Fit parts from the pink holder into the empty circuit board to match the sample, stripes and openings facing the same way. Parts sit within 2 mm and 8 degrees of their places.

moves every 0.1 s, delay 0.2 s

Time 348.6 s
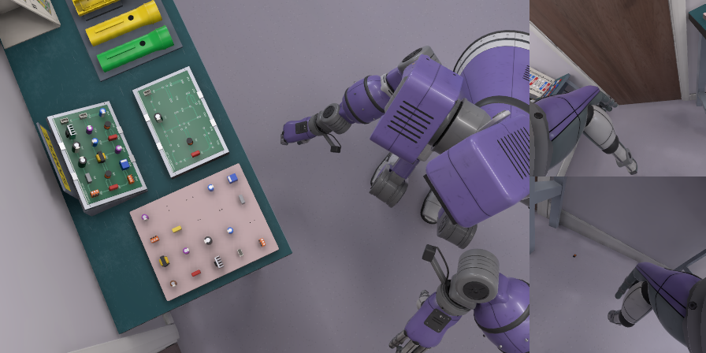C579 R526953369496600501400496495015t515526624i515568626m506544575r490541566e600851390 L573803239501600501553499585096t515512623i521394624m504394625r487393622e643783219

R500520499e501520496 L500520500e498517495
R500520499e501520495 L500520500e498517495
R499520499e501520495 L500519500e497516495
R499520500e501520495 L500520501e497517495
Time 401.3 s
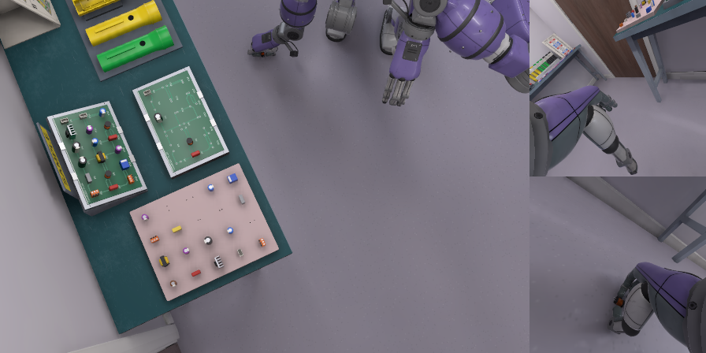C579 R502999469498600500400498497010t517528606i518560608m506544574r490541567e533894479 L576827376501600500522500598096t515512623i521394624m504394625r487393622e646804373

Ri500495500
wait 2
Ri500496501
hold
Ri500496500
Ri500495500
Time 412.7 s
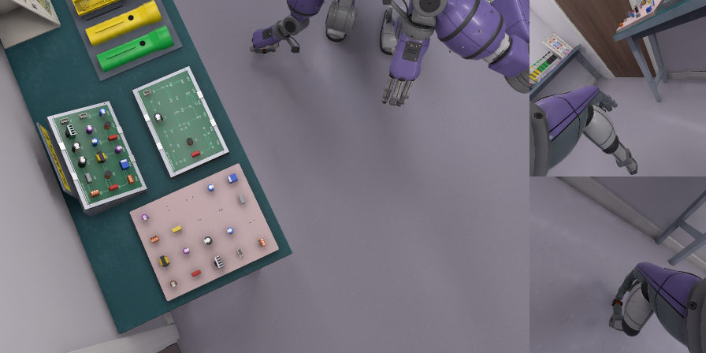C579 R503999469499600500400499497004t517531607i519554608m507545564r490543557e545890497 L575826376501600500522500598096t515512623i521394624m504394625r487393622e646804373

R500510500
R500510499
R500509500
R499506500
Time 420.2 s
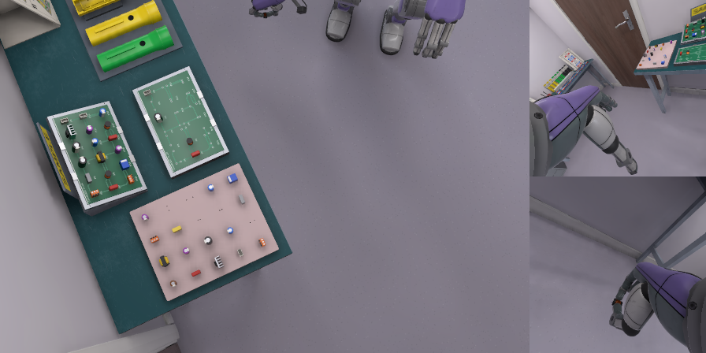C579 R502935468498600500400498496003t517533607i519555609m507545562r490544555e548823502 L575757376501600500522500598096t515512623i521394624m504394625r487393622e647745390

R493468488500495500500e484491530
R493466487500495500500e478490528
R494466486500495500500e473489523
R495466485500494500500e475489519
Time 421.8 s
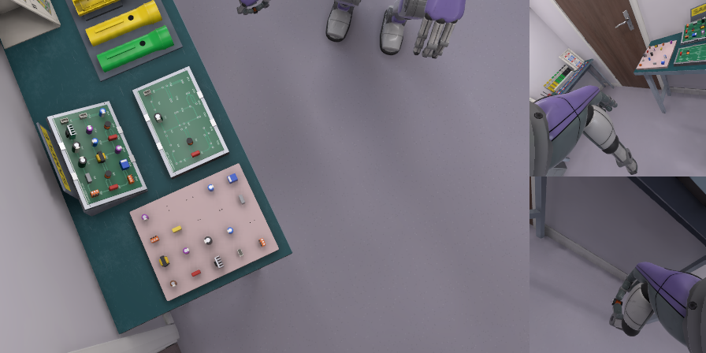C579 R494881444498600499406498466002t517533607i519555609m507545562r490544555e524811526 L575757376501600500522500598096t515512623i521394624m504394625r487393622e647744390

R499469477500493500500
R500470477500494500500e483499486
R500470477500494500500e482499485
R500470477500493500500
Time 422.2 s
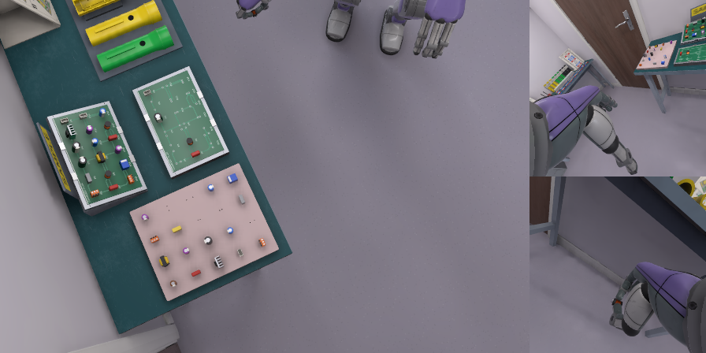C579 R494869435498600499410498457002t517533607i519555609m507545562r490544555e518811522 L575757376501600500522500598096t515512623i521394624m504394625r487393622e647744390

R500470477500493500500
R500470478500494500500
R501470479500495499500
R500469479500495499500
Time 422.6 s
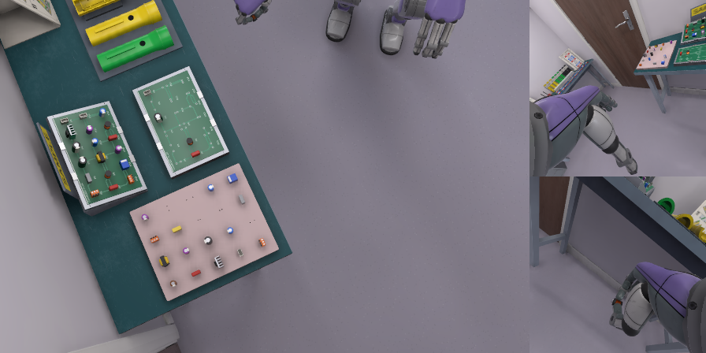C579 R494854424498600499415497447002t517533607i519555609m507545562r490544555e510811513 L575757376501600500522500598096t515512623i521394624m504394625r487393622e647744390

R500468480500494500500
R499468480500494500500e484496476
R499467481500495500500e480492475
R499468482500495500500e480491475
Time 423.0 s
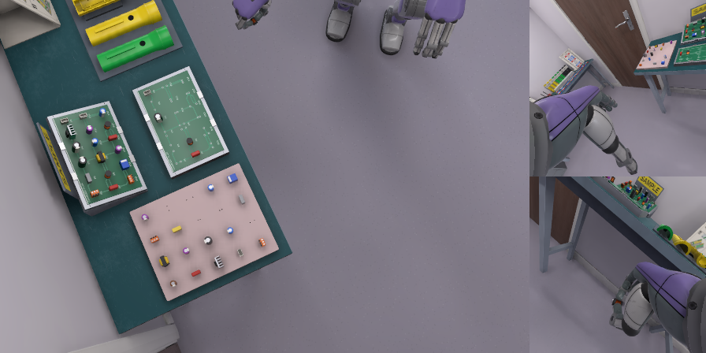C579 R494843417498600499419498442002t517533607i519555609m507545562r490544555e506811506 L575757376501600500522500598096t515512623i521394624m504394625r487393622e647744390

R499466481500495500500e483491473
R499467482500495499500
R499466483500495500500
R499466483500496500500
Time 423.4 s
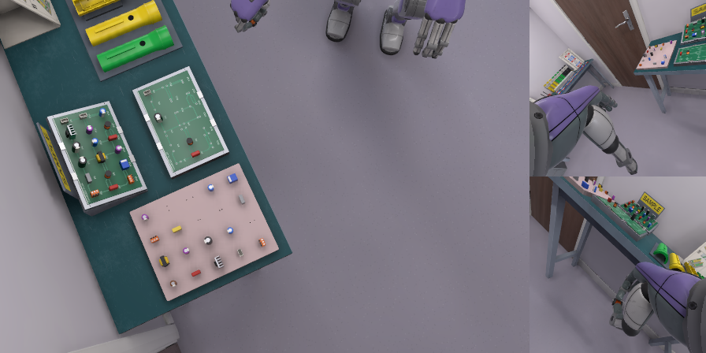C579 R493829409498600498423498436002t517533607i519555609m507545562r490544555e498808495 L575757376501600500522500598096t515512623i521394624m504394625r487393622e647744390

R499466484500496500500
R499465486
R499465488500498500500
R500465490
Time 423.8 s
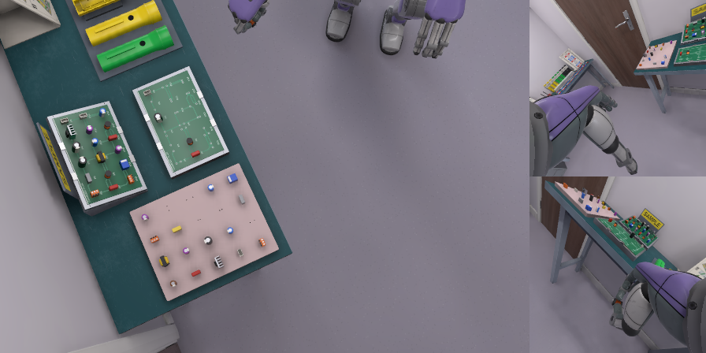C579 R493815402498600498428498431002t517533607i519555609m507545562r490544555e494804483 L575757376501600500522500598096t515512623i521394624m504394625r487393622e647744390

R500464491e490483473
R501467492e483475479
R500474495e479471489
R500481497e481473495
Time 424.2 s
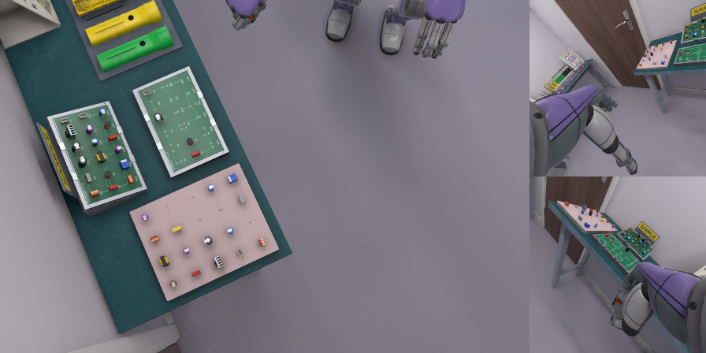C579 R493800397498600498429498430002t517533607i519555609m507545562r490544555e491799471 L575757376501600500522500598096t515512623i521394624m504394625r487393622e647744390

R500489499e488484498
hold
hold
hold
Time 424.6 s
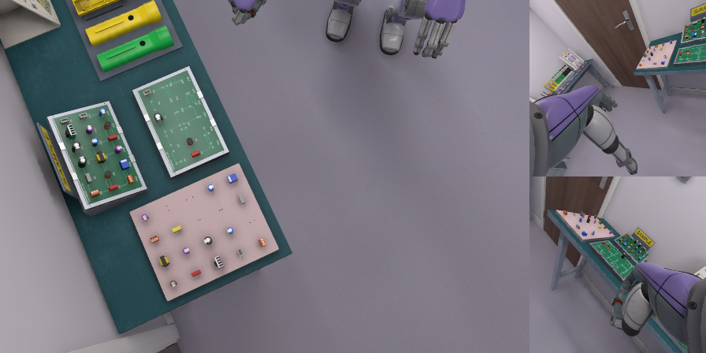C579 R493791396498600498429498430002t517533607i519555609m507545562r490544555e483788468 L575757376501600500522500598096t515512623i521394624m504394625r487393622e647744390

hold
B503502499
B507505498
B511508496
B516512494
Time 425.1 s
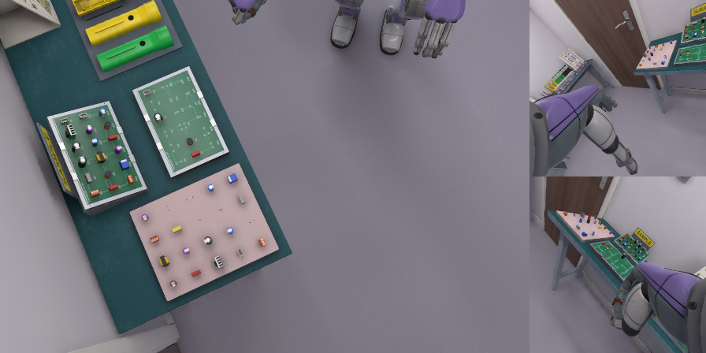C579 R493791396498600498429498430002t517533607i519555609m507545562r490544555e483788467 L575757376501600500522500598096t515512623i521394624m504394625r487393622e647745389

B521516492
B525519490
B529521489
B532524488
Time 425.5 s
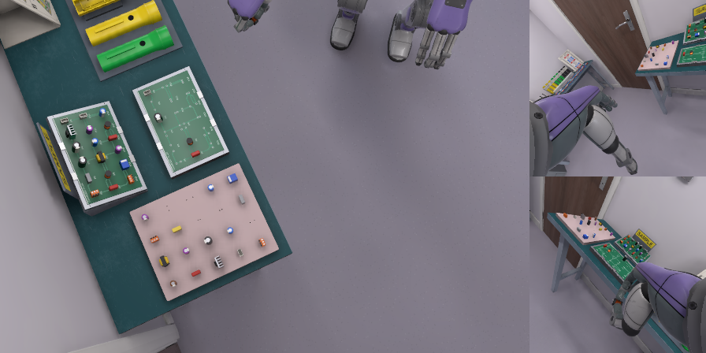C579 R494791390499600498428498431002t517533607i519555609m507545562r490544555e486788462 L577757369501600500523500597096t515512623i521394624m504394625r487393622e648744381

B537527486
B540530485
B542531484
B545533483
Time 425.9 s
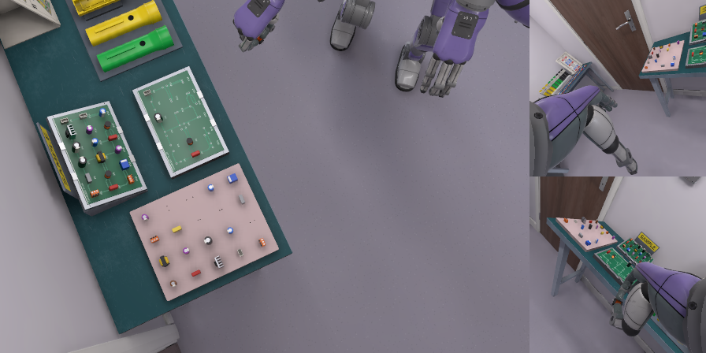C579 R497791379498600498425498434002t517533607i519555609m507545562r490544555e492788451 L579757355501600500527500596096t515512623i521394624m504394625r487393622e651744364

B548535482
B551537481
B553538480
B553539480
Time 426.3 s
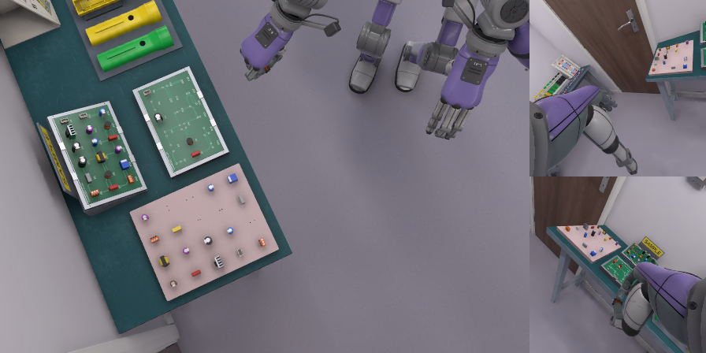C579 R501791362498600498422498437002t517533607i519555609m507545562r490544555e499788435 L581757334501600500532500595096t515512623i521394624m504394625r487393622e653744341

B554540480
B554539480
B553538480
B553539480
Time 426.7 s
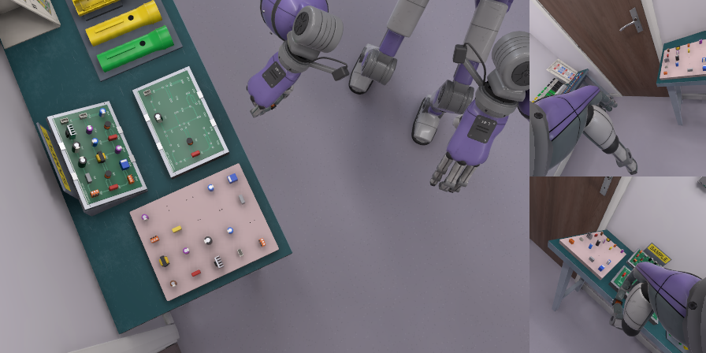C579 R504791343498600498419498442002t517533607i519555609m507545562r490544555e506788415 L582757310501600500537500593096t515512623i521394624m504394625r487393622e655744312

B551538481
B550537481
B549536482
B547534482
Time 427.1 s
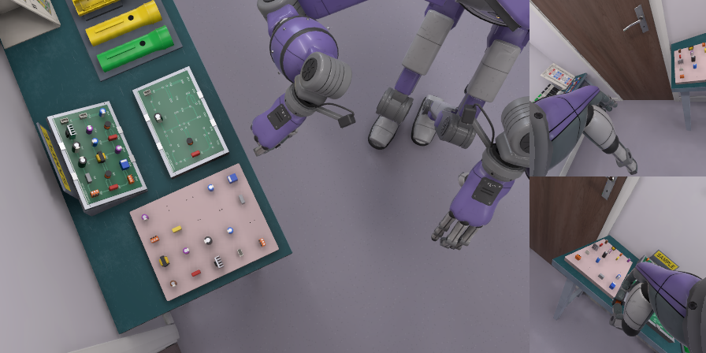C579 R506791323498600499415498447002t517533607i519555609m507545562r490544555e512788395 L582757285501600500543500591096t515512623i521394624m504394625r487393622e655744283

B545533483
B542531484
B538528486
B535525487
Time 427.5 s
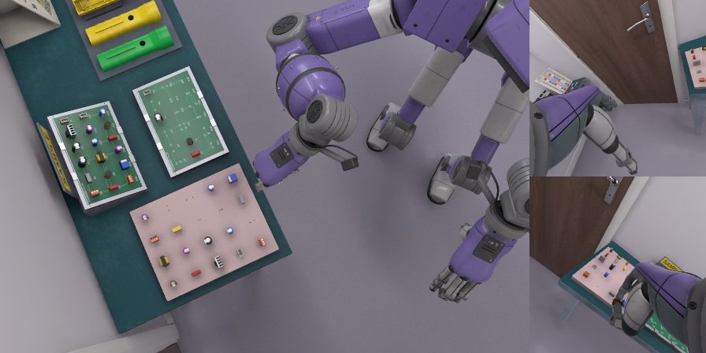C579 R506791305498600499413498451002t517533607i519555609m507545562r490544555e517788377 L581757264501600500547500588096t515512623i521394624m504394625r487393622e653744258

B532523488
B527520490
B523518492
B518514493
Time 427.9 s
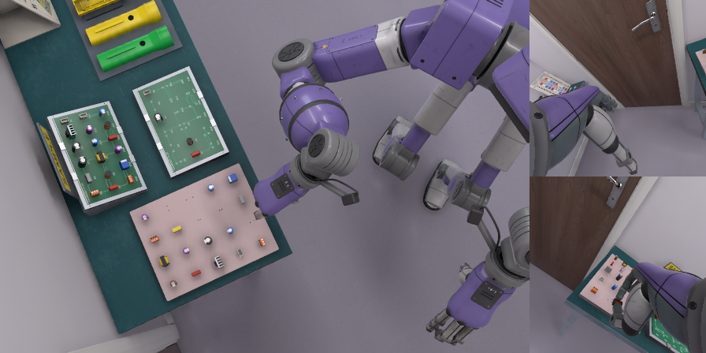C579 R506791291498600499411498455002t517533607i519555609m507545562r490544555e519788363 L579757247501600500551500586096t515512623i521394624m504394625r487393622e651744239

B513510495
B509507496
hold
hold
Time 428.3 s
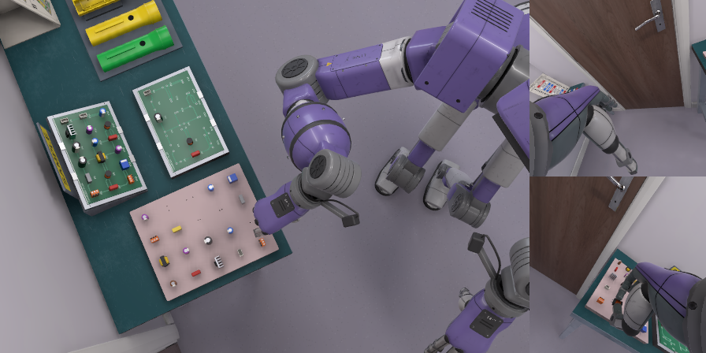C579 R506791284498600499410498457002t517533607i519555609m507545562r490544555e521788355 L578757238501600500552500585096t515512623i521394624m504394625r487393622e649745228

hold
hold
hold
R498503501
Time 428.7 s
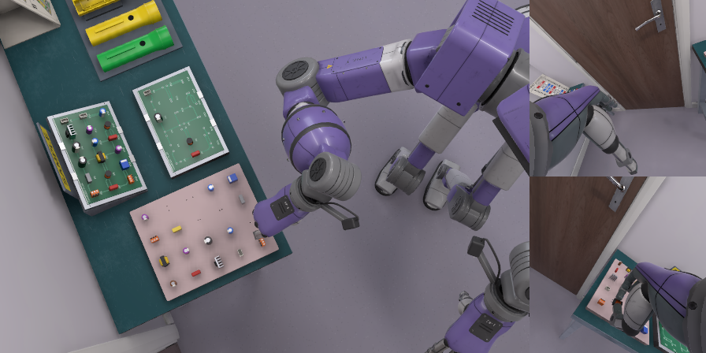C579 R506791284498600499410498457002t517533607i519555609m507545562r490544555e521788354 L578757238501600500553500585096t515512623i521394624m504394625r487393622e649745227

R495507503e498496510
R492512504500501500500e495491518
R491515504e495489521
R492517504500501499500e497490520
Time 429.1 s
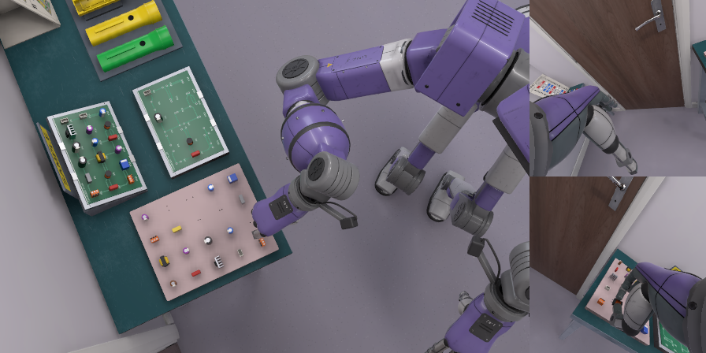C579 R505793284498600499410498457002t517533607i519555609m507545562r490544555e521788356 L578757237501600500553500585096t515512623i521394624m504394625r487393622e649745227

R494518504e500495516
R496519502e503501512
R498519501
R500519500
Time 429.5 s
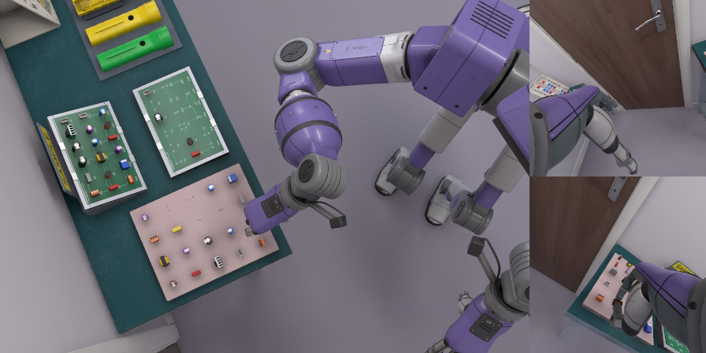C579 R502800286499600499409499458002t517533607i519555609m507545562r490544555e519784364 L578757237501600500553500585096t515512623i521394624m504394625r487393622e649744227

R500518500
R500515500
R500511500
R500506500
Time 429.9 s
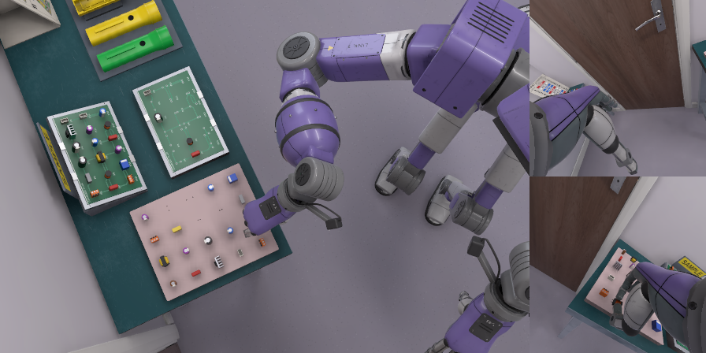C579 R501808286499600499409499458002t517533607i519555609m507545562r490544555e521786367 L578757237501600500553500585096t515512623i521394624m504394625r487393622e649744227

hold
hold
hold
R500502500
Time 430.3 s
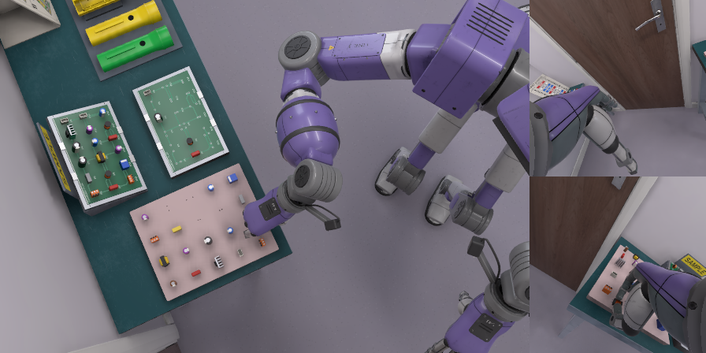C579 R501811286499600499409499458002t517533607i519555609m507545562r490544555e522787368 L578757237501600500553500585096t515512623i521394624m504394625r487393622e649744227

R500505500
R500506500
R500505500
R500504500
hold
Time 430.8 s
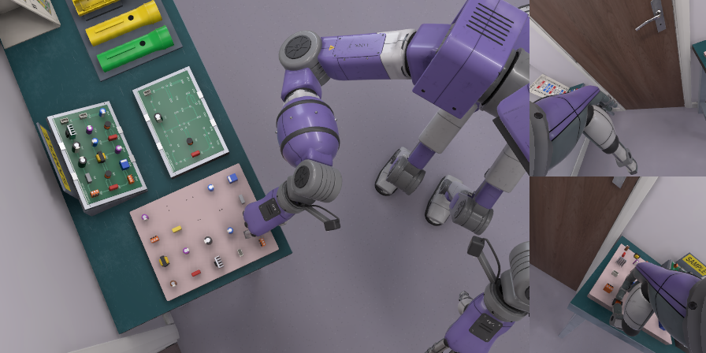C579 R501812286499600499409499458002t517533607i519555609m507545562r490544555e523788369 L578757237501600500553500585096t515512623i521394624m504394625r487393622e649744227

R500501500
R500501500
hold
hold
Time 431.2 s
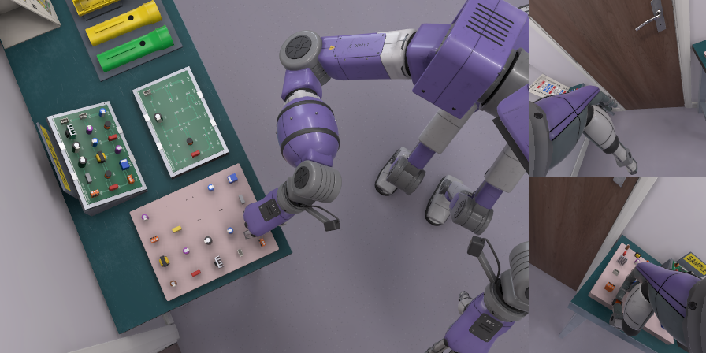C579 R501813286499600499409499458002t517533607i519555609m507545562r490544555e523788369 L578757237501600500553500585096t515512623i521394624m504394625r487393622e649744227

hold
Rt499502499i501495497
Rt499500500i500499500
Rt500499500i500501500
Rt500498500i500502500
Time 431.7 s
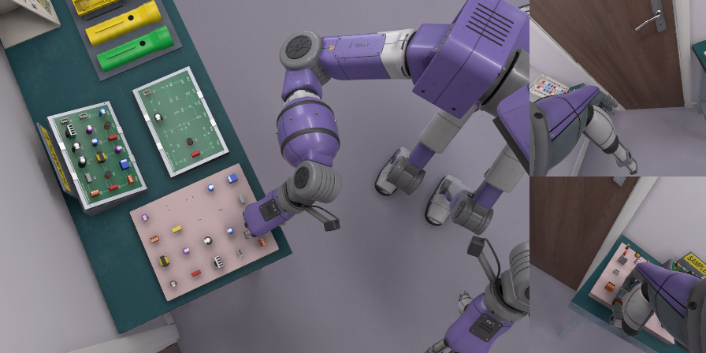C579 R501814286499600499409499458002t517533607i519555609m507545562r490544555e523788369 L578757237501600500553500585096t515512623i521394624m504394625r487393622e649744227

Rt501497500i500503499
Rt500497500
Rt500499499i499505499m500499504r500498504
Rt500502499m500499506r500497506
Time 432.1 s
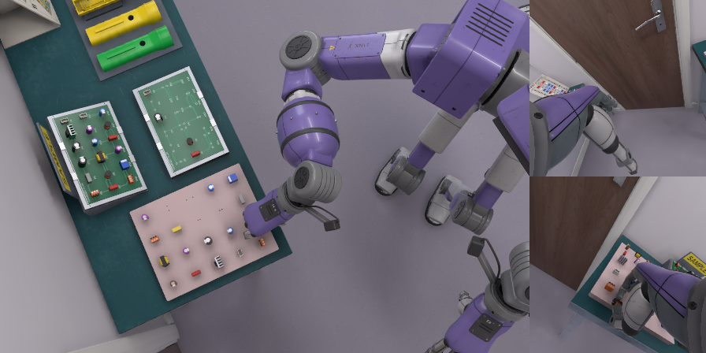C579 R501814286499600499409499458006t517531607i519557609m507545562r490544555e523788369 L578757237501600500553500585096t515512623i521394624m504394625r487393622e649744227

Rm500500507r500498507
Rt501502500m500500506r500499506
Rm500500505
Rm500500502r500500503
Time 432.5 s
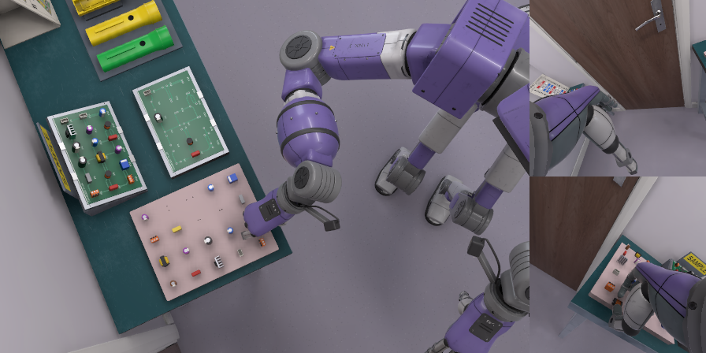C579 R501814286499600499409499458007t517531606i518562608m507544568r490541561e523788369 L578757237501600500553500585096t515512623i521394624m504394625r487393622e649744227

Rm500500502
Rr500500501
hold
Rm499500501
hold
Rm500500501
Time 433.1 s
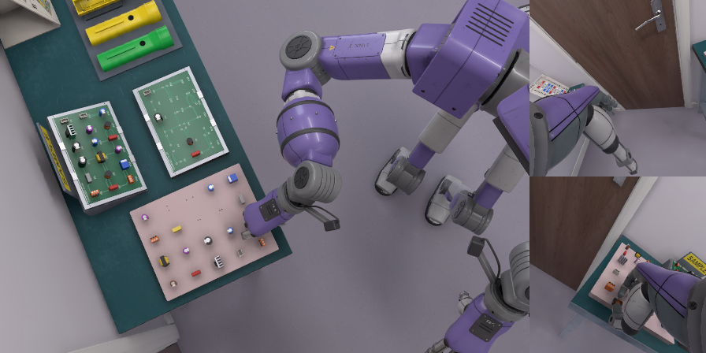C579 R501814286499600499409499458006t518532607i518562608m506544574r490540566e523788369 L578757237501600500553500585096t515512623i521394624m504394625r487393622e649744227

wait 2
Ri500499500
R501500500
R501499501
R501497501
R500493500
R500490500
R500486500
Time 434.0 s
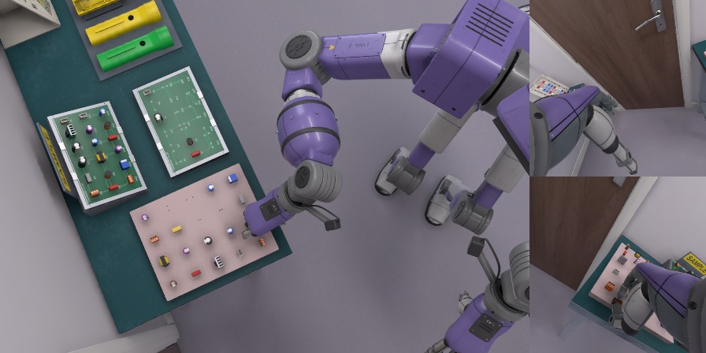C579 R502813286499600499409499458006t518532607i518562608m507544574r490540566e523788369 L578757237501600500553500585096t515512623i521394624m504394625r487393622e649744227

R500483500
R500481500
R500481500
R500485500
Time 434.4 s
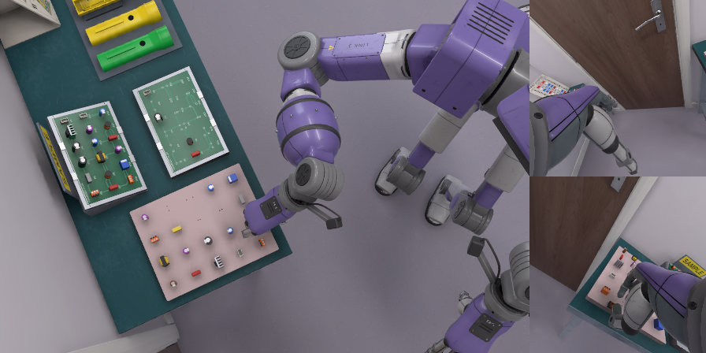C579 R502808286499600499409499458006t518532607i518562608m507544574r490540566e521787368 L578757237501600500553500585096t515512623i521394624m504394625r487393622e649744227

R500491500
hold
R500499500
hold
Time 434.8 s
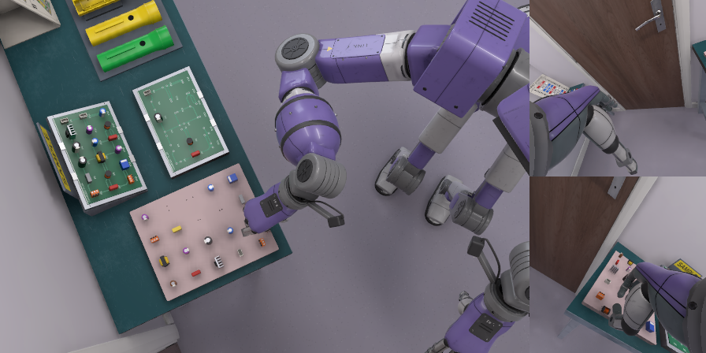C579 R502801286499600499409498458006t518532607i518562608m507544574r490540566e520785366 L578757237501600500553500585096t515512623i521394624m504394625r487393622e649744227

R500500500
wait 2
Re495491503
Re490479508
R500499500e487470510
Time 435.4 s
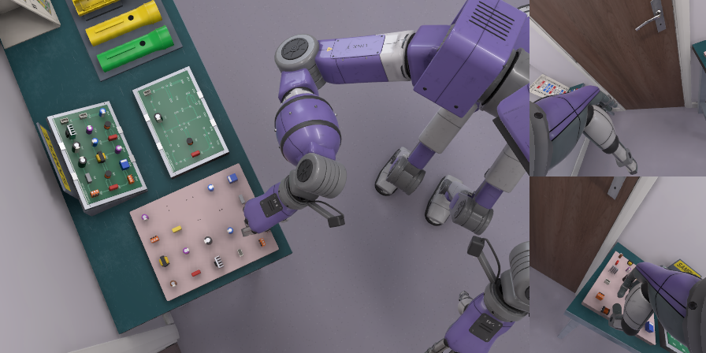C579 R502801286499600499409499458006t518532607i518562608m507544574r490540566e520785365 L578757237501600500553500585096t515512623i521394624m504394625r487393622e649744227

Re488468510
R500500500e490468508
Re492472507
Re493473506
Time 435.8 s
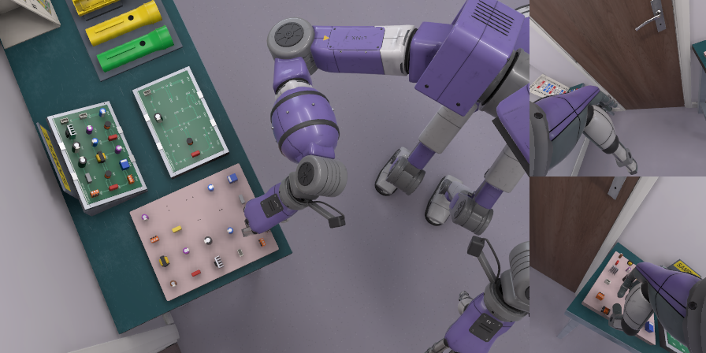C579 R502801286498600499409498458006t518532607i518562608m507544574r490540566e514771370 L578757237501600500553500585096t515512623i521394624m504394625r487393622e649744227

Re495477504
Re496480503
hold
hold
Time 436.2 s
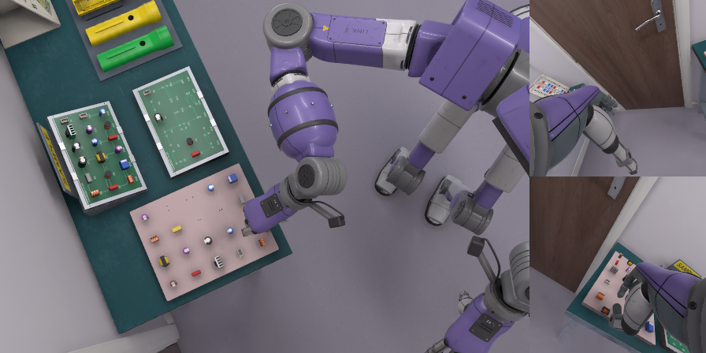C579 R502801286499600499409498458006t518532607i518562608m507544574r490540566e512761371 L578757237501600500553500585096t515512623i521394624m504394625r487393622e649744227

R500500500500500500500
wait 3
Rt500499503i499503504
Rt500489512i497514514
Rt500475517i496531516
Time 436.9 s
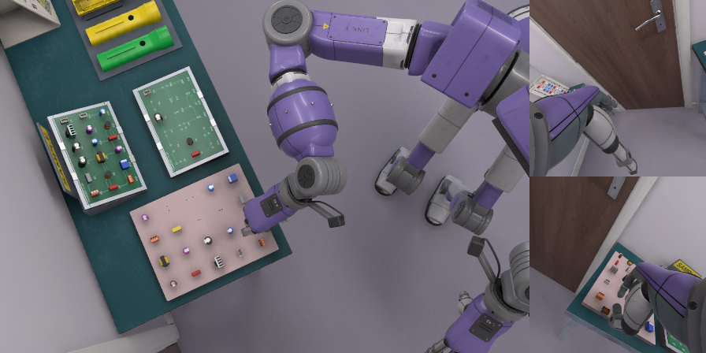C579 R502801286499600499409498458006t518532607i518562608m507544574r490540566e512761371 L578757237501600500553500585096t515512623i521394624m504394625r487393622e649745227

Rt499463513i498535510
Rt498468504i501527501
Rt498481498
hold
